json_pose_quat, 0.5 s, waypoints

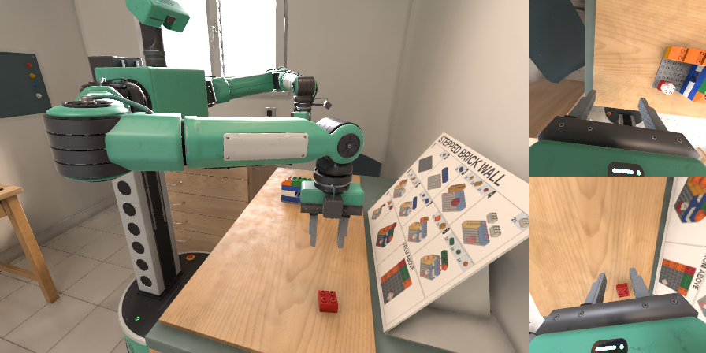R 681 -349 93, 1 0 -100, 99 17 1, 44. L 536 190 159, 0 0 -100, -4 -100 0, 80. Base. Camera 690 -795 406, -28 89 -37, 96 30 -1
{"right": {"position": [0.681, -0.349, 0.093], "rotation": [0.000, 0.644, 0.765, 0.003], "gripper": 0.044}, "left": {"position": [0.536, 0.190, 0.159], "rotation": [0.001, 1.000, -0.020, 0.001], "gripper": 0.080}, "base": [0.000, 0.000, 0.000]}

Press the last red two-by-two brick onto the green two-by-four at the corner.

{"right": {"position": [0.694, -0.433, 0.060], "rotation": [0.002, 0.621, 0.783, 0.002]}, "left": {"position": [0.537, 0.190, 0.160]}}
